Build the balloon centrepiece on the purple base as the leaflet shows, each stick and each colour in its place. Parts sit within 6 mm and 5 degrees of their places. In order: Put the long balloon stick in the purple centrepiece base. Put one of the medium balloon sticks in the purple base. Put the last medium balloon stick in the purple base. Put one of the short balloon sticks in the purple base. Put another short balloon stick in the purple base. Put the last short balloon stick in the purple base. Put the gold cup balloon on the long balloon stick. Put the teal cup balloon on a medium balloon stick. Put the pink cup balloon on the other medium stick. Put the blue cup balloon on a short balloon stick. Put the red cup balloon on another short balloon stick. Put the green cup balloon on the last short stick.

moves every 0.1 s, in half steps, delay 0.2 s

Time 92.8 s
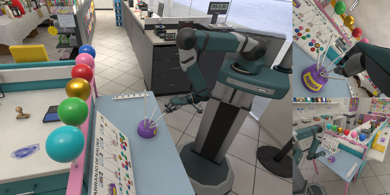C537 R534662426442581502419443485000t515534625i516552626m506544569e547556430

hold
hold
R498502499496500502500
R498504499491502506500
R497504501493502508500
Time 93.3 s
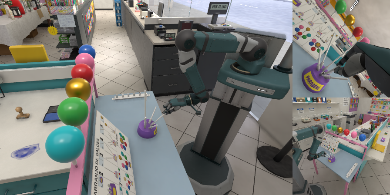C537 R534663426442581502419443485000t515534625i516552626m506544569e547556430

R497504501497502505500
R497504501
R497506501
R497506501
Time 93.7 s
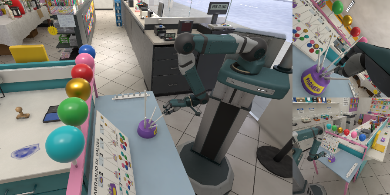C537 R533664426438579500422439489000t515534625i516552626m506544569e547560430

R496506500
R496506500
hold
hold
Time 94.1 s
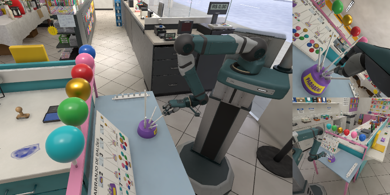C537 R532665426438579500422439489000t515534625i516552626m506544569e547562430

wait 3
R498504499
R496506500
R493508500
hold
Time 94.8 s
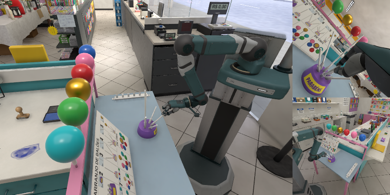C537 R532666426438579500422439489000t515534625i516552626m506544569e547562430

R498502499
hold
R500500500
hold
R497502501
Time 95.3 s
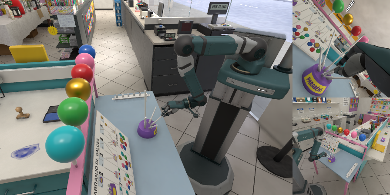C537 R531667426438579500422439489000t515534625i516552626m506544569e547563430

R496506500
R496508500
R496508500
R496506500
R496506500
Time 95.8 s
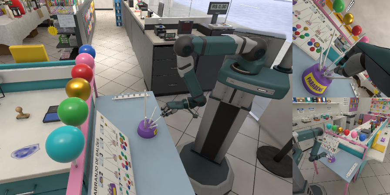C537 R530668426438579500422439489000t515534625i516552626m506544569e546563430

R497504501
R497504501
hold
Rt501506498m500500499
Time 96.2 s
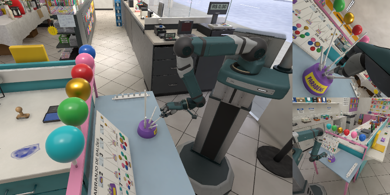C537 R529669426438579500422439489000t515534625i516552626m506544569e546564430

Rt501502499i500499500
Rt500499500i500501500m500500501
Rt500497500i500503501m500500501
Rt500496500i499505501
Rt500491499i498516500m500500502
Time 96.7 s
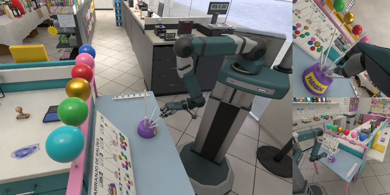C537 R529669426438579500422439489001t515533625i516552626m506544569e546564430

Rt500494499i498516500m500500503
Rt500499500i499508499m500500504
Rt500504500i500501499
hold
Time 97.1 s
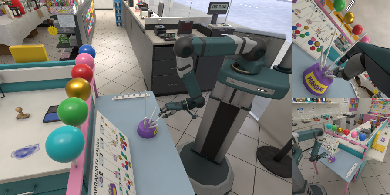C537 R529669426438579500422439489012t515526624i515563626m507544571e546564430

Rm500500501
hold
hold
hold
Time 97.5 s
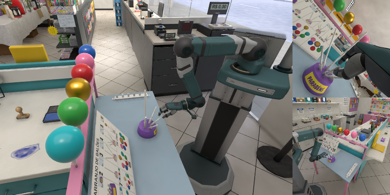C537 R529669426438579500422439489009t515530624i515564626m507544574e546564430

R512484500t500496500i500503500
R523466500i500504500
R524456496502498501500
R517450491504496500500
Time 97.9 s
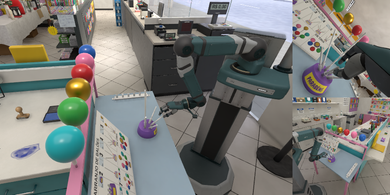C537 R531667426439579500422439489011t515528624i515565626m507544574e546563430

R499446486512492500500
R480448479520488502500
R460448469525484506500
R444450461529482506500
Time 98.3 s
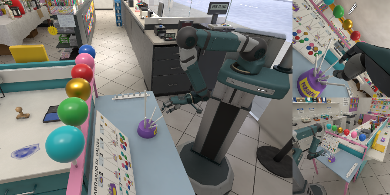C537 R532654423438578503423440479015t515526624i515568626m507544574e548549427

R436454459531482507500
R432458459531482507500
R428462456531482507500
R428466456531484507500
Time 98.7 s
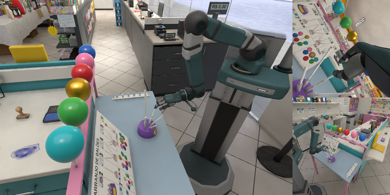C537 R518644415433573512430444455015t515526624i515568626m507544574e554533422

R428468456530484509500
R426468455532484510500
R425470454532484510500
R425472454532486510500
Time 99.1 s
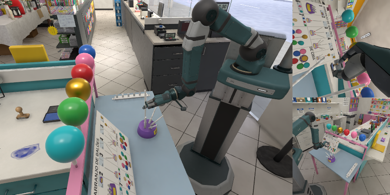C537 R501637406427565520440453435015t515526624i515568626m507544574e559525418

R423472453532486510500
R423472453532486510500
R420474454532486510500
R419474453530488511500
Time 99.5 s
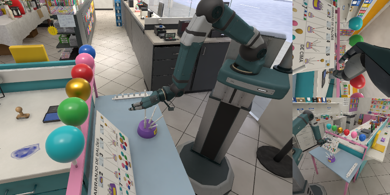C537 R486631398421555526450465421015t515526624i515568626m507544574e561523416

R418474455530488511500
R414476457532488512500
R409478461530490511500
R406478466529492510500
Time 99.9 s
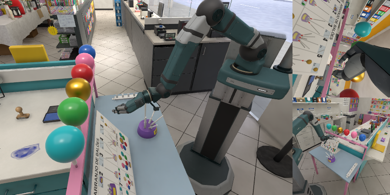C537 R464624388413539530461485409015t515526624i515568626m507544574e560527412

R406482478523496509500
R412488491516498508500
R433494502510500503500
R455498508503502502500
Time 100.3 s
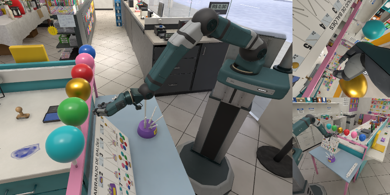C537 R443620384410527533465499406015t515526624i515568626m507544574e556536412

R477500507500502500500
hold
hold
hold
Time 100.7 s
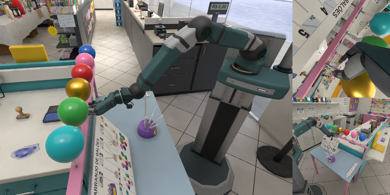C537 R437619385410526535464501407015t515526624i515568626m507544574e554540412

R491500504i500499500
R480500509500502500500
R478502513500502500500
R482500510
R491500504
